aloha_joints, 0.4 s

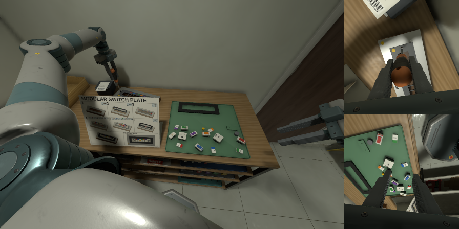R joints 102 63 -97 120 -69 70 -36, 505 -230 283, 0 43 -90, -100 0 0, 46. L joints 97 63 -107 46 -81 85 72, 604 743 198, -1 0 -100, 100 0 -1, 32. Torso joints 770. Base. Head 27 50. Camera 123 35 671, 57 29 -77, 45 -89 0
[1.695, 1.098, -1.866, 0.797, -1.405, 1.480, 1.252, 0.25, 1.783, 1.095, -1.687, 2.095, -1.205, 1.216, -0.622, 0.36, 0.770, 0.000, 0.000, 0.000, 0.471, 0.871]

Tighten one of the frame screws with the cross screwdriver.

[1.681, 1.101, -1.852, 0.798, -1.405, 1.475, 0.115, 0.18, 1.782, 1.093, -1.688, 2.094, -1.205, 1.216, -0.621, 0.36, 0.771, 0.000, 0.000, 0.000, 0.471, 0.871]
